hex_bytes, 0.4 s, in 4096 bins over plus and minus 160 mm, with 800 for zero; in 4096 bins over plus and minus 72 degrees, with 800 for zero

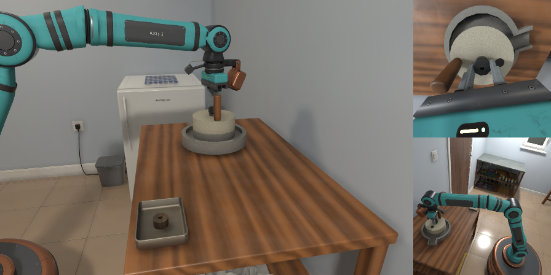R 24 251 924, 0 100 0, -42 0 91, 34. Camera 1185, 0 37 93, 100 1 0

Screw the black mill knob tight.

8048087FF8067FDCC0FCF
